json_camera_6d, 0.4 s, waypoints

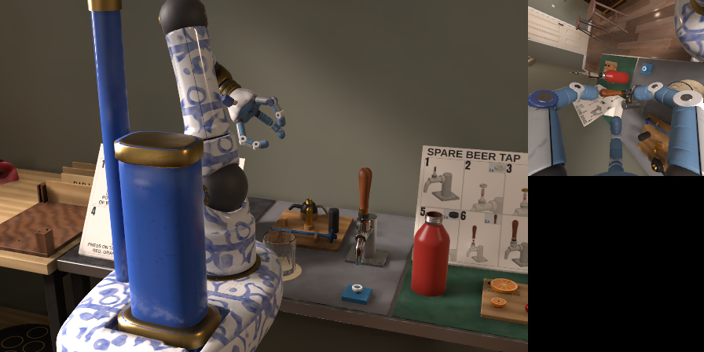R 31 -96 1564, 70 65 -30, -33 67 67, 54, tips 0 -35 136, 30 18 136, -30 17 136. Base. Camera 786, -1 -94 -34
{"arm": {"position": [0.031, -0.096, 1.564], "rotation": [-0.633, 0.370, -0.680, -0.330, 0.666, 0.669], "gripper": 0.054, "thumb": [0.000, -0.035, 0.136], "index": [0.030, 0.018, 0.136], "middle": [-0.030, 0.017, 0.136]}, "base": [0.000, 0.000, 0.000]}

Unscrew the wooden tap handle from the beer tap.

{"arm": {"position": [0.063, -0.074, 1.572], "rotation": [-0.824, 0.534, 0.191, 0.312, 0.145, 0.939], "gripper": 0.053, "thumb": [0.000, -0.035, 0.136], "index": [0.031, 0.018, 0.136], "middle": [-0.031, 0.018, 0.136]}, "base": [0.000, 0.000, 0.000]}
